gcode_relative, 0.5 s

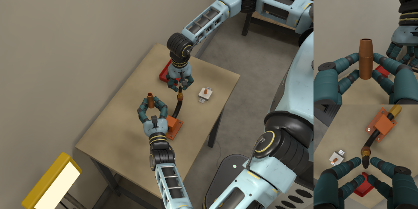R 468 -21 988, 0 0 -100, 76 64 0, 15, tips 19 -16 130, 19 16 131, -19 10 128, -19 -10 128. L 499 141 1047, 64 -77 0, -77 -64 0, 19, tips 18 18 130, 19 -17 130, -19 -18 130, -19 17 130. Base. Camera 162 584 1904, 31 -44 -84, -86 -50 -6

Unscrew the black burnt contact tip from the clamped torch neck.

T1 G91 G1 X-18.3 Y-1.4 Z-0.2 A-0.1 B-0.1 C-61.0 S18.5
T1 M100 (thumb) 0.0 -1.6 0.7
T1 M100 (middle) 0.0 4.2 1.1
T1 M100 (ring) 0.0 -4.8 1.4
T2 G91 G1 X0.0 Y0.0 Z0.0 A0.0 B0.0 C0.0 S4.2
